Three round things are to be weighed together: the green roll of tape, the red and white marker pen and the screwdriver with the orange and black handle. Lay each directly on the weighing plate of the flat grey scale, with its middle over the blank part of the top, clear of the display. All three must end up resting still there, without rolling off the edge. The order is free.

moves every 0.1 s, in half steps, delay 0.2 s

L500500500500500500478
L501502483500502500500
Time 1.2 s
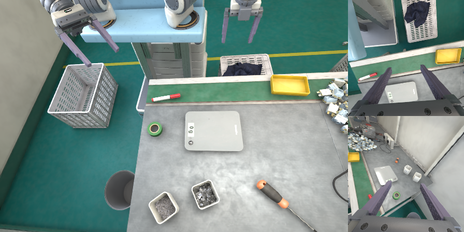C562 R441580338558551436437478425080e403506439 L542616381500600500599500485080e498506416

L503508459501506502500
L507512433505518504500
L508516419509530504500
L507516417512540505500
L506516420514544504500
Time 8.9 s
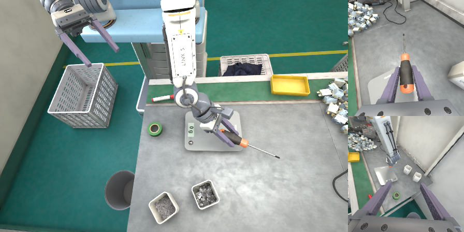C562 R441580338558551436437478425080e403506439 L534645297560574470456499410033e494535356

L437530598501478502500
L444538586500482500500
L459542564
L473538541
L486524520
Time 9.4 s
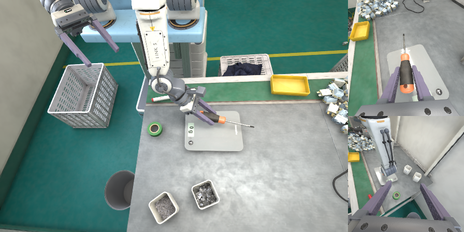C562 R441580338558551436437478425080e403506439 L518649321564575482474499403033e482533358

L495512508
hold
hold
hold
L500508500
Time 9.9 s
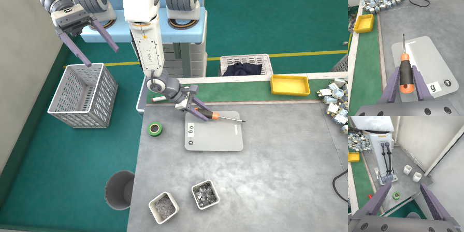C562 R441580338558551436437478425080e403506439 L514655326565574483476499403033e478537357

L498518501
L497524499
L497522499
L500518500
L500512500
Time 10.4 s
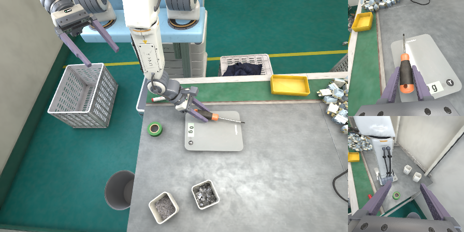C562 R441580338558551436437478425080e403506439 L514658326565574483476500403033e478539355

L500508500
hold
L500500500
hold
hold
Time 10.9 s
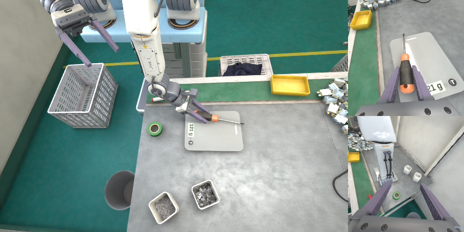C562 R441580338558551436437478425080e403506439 L514660326565574483476499403033e477541353

L500500500501500502512
hold
hold
hold
hold
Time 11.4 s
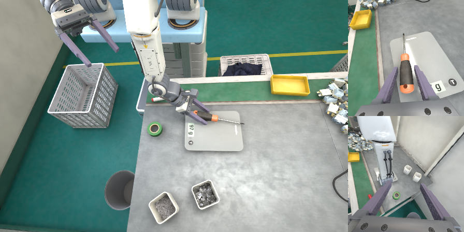C562 R441580338558551436437478425080e403506439 L514660326564575484476500403045e477541353

hold
R507522491503500501495 L500474500
R514546480505498501500 L500446500
R520580472510494501500 L503414501500498500500
R526600469515492502500 L505394501
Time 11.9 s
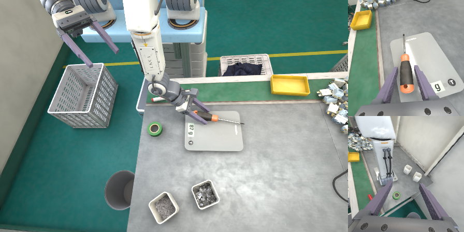C562 R442582337558551437437479425075e403506438 L514658326564575483476500403045e477540354

R526614469519490505500 L511380503500494500500
R526620469520490507500 L516374504502490499535
R524624470520490507500 L520374507502488499500
R522624471520490507500 L526374508502488499500
R520624472518492508500 L528374509499488498500
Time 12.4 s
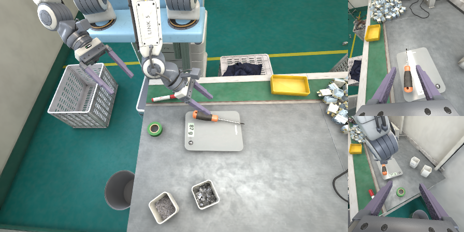C562 R447605330560560448443487419075e405508412 L516633327565575486479500402070e483523369

R520624472519492509500 L531374509499488498500
R521624473519492509500 L534376510499488498500
R520622474518492510500 L537378511502490499500
R521616476515494510500 L537384511500490500500
R521604476512494509500 L534394510500492500500
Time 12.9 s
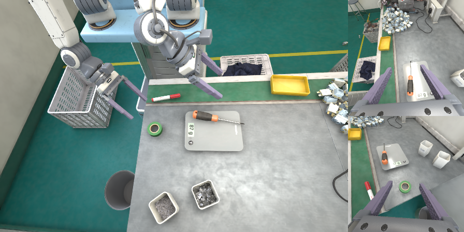C562 R452633324559571462450496414075e409521384 L522605329566575492488499401080e489512389

R518582480 L528416509
R514560485 L522440506
R509532492 L514466504
hold
hold
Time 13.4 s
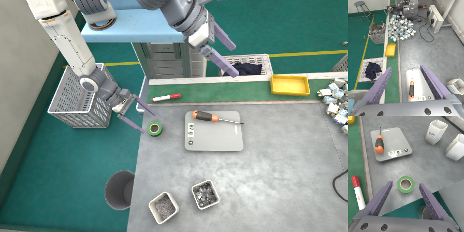C562 R456653319557576469453500412075e414537369 L529586331566575495492499400080e493508401

R500500500
hold
R500502500
R505516497
R510532494
R515544494
R514546492
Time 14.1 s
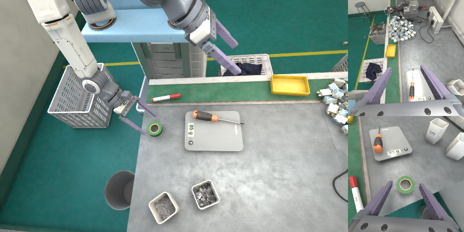C562 R457654319557576469452500412075e415539367 L529585331566575495492500400080e493508401

R513542495
R510532494
R505518497
R502508499
hold
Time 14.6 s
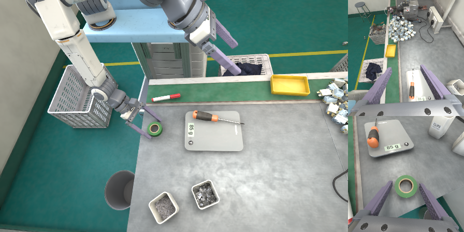C562 R460664318557576469453500412075e418546363 L529585331566575495492500400080e493508401

hold
hold
R500498500502502499460
R500498500502502499460
R500500500500500500460
hold
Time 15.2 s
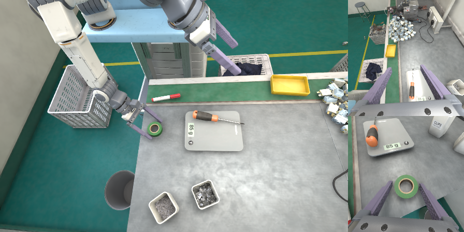C562 R460665317557576469452500412075e418547362 L529585331566575495492500400080e493508401

R500500500
R500500500500500500490
R500500500500500500490
R500500500500500500490
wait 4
R503474498
R511450496
R540428488500496500500
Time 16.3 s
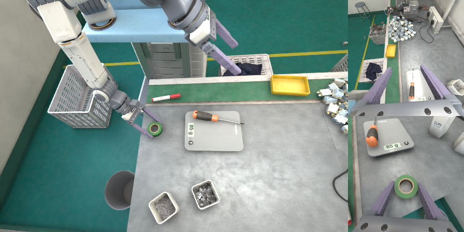C562 R460665317557576469452500412061e418547362 L529585331566575495492500400080e493508401

R568428481500492500500
R598438472500488500500
R612452469500486500500
R620466466500486500500
R623478464500486500500
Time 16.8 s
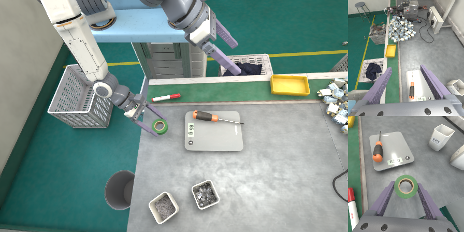C562 R470652314558576472456500410061e423540368 L529585331566575495492500400080e493508401

R623490464500486500500
R623502464500486500500
R613516468499488498500
R601528470499490498500
R574536480
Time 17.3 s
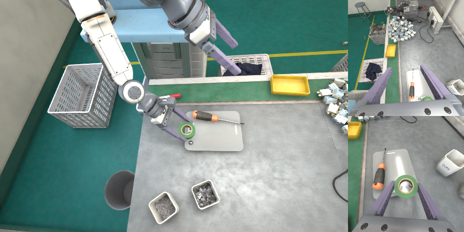C562 R497648307560577479466500406061e435548368 L529585331566575495492500400080e493508401

R547536486
R521526492
hold
R502502499
hold
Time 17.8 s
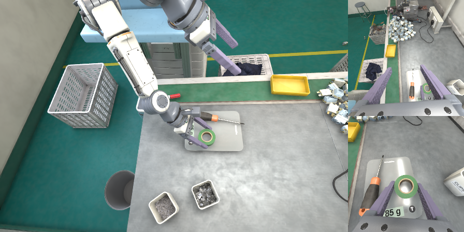C562 R512654302562576481471500404061e443562365 L529585331566575495492500400080e493508402

hold
R499510503
R498520504500498500500
R498526504
R498522501
R500516500
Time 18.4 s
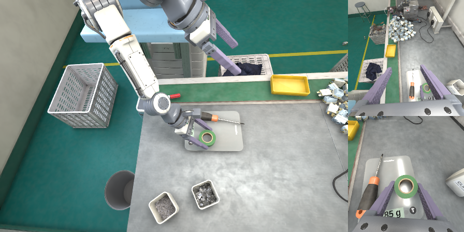C562 R513657302562576481471500404061e444563365 L529585331566575495492500400080e493508401

R500512500
R500508500
hold
hold
hold
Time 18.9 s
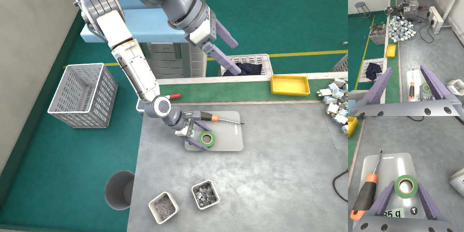C562 R513660302562576482471500404061e444566364 L529585331566575495492500400080e493508401

R500500500500500500512
hold
hold
hold
hold
hold
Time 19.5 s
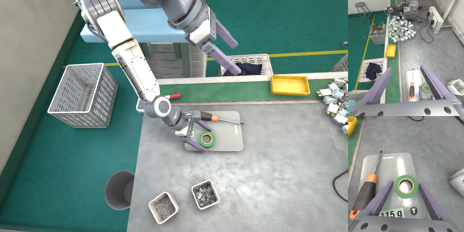C562 R513660302562576481471500404073e444566364 L529585331566575495492500400080e493508401

R500474500
R498450504
R486424515500498500500
R469420534501496502467
R448432557501490502500
